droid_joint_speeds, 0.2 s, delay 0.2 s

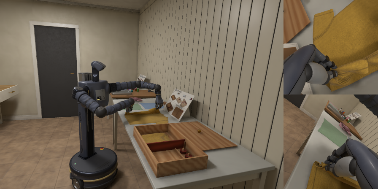R joints 69 6 -76 88 116 -68 -61, 340 167 55, -23 24 -94, -65 68 34, 0, tips 14 41 125, 21 52 126, 2 50 127, -13 47 122, -28 49 109. L joints 101 61 -100 79 101 -74 -21, 566 395 87, -26 20 -94, -75 57 33, 0, tips 17 -38 125, 22 -52 126, 5 -47 126, -13 -47 122, -28 -49 109. Torso joints 572. Base. Camera 1388 -1176 605, -53 82 -21, 83 55 4

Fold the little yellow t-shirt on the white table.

[-0.17, 0.05, 0.09, -0.12, 0.12, -0.08, -0.28, 1.00, 0.000, 0.000, 0.000, 0.000, 0.000, 0.000, 0.000, 0.000, 0.000, 0.000, 0.000, 0.000, 0.000, 0.000, 0.000, -0.11, -0.27, -0.03, -0.27, -0.02, -0.07, -0.11, 1.00, 0.000, 0.000, 0.000, 0.000, 0.000, 0.000, 0.000, 0.000, 0.000, 0.000, 0.000, 0.000, 0.000, 0.000, 0.000, 0.000, 0.000, 0.000, 0.00]
